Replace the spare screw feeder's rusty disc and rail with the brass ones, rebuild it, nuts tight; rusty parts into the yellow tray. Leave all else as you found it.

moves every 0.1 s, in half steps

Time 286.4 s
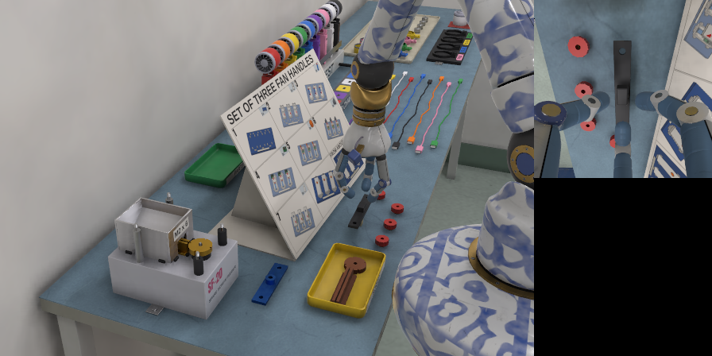C529 R541657519500600499439500579031t500476647i520511647m480511647e558528476

hold
R500502500
R500514500
R501526498
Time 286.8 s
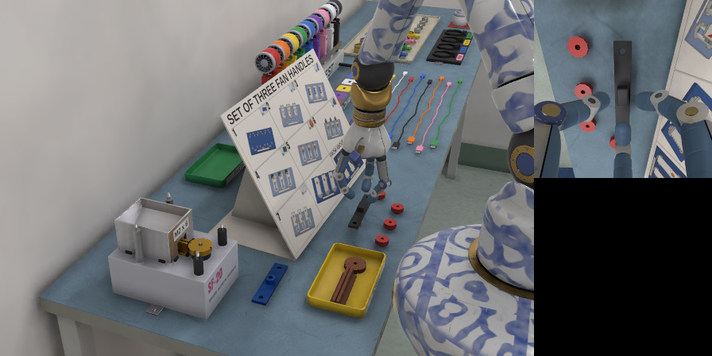C529 R541658519500600500439500579031t500476647i520511647m480511647e558529477

R500530500
R500524500
R500514500
hold
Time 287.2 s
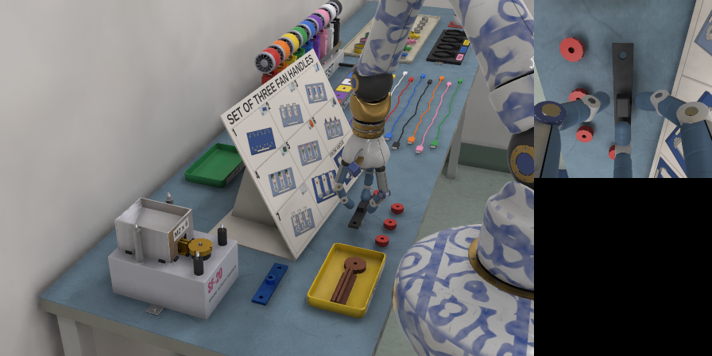C529 R541663519500600500439500579031t500476647i520511647m480511647e556532479

hold
hold
Rt500506499i496498500m504498500
R500500500500502500500
R500502500t500506500i495497500m504498500
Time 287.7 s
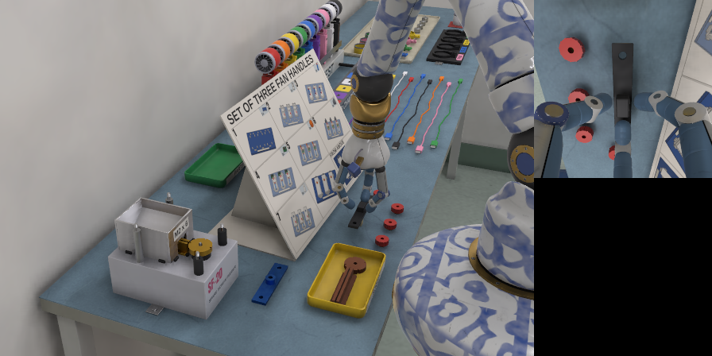C529 R541663519500600500439500579025t500480646i518510647m482510647e556532479

R500504500t500505500i495497500m504497500
Rt500504500i495497500m504497500
Rt500505500i495497500m504497500
Rt500501500i499499500m501500500
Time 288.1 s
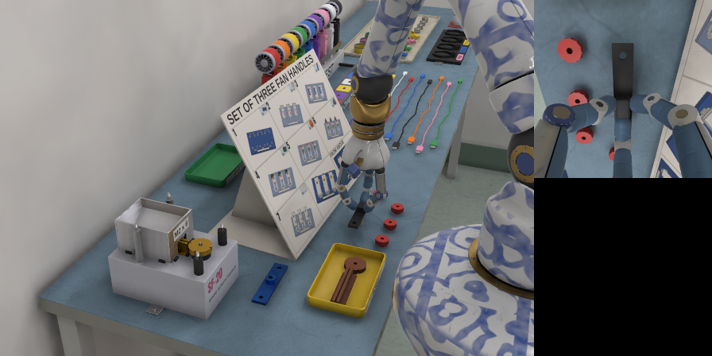C529 R541664519500600500439500579016t500484647i514508647m485508647e556532480

Rt500504498i495497497m505498497
Rt500507496i491494494m509495495
Rt500508496i490494494m510494495
hold
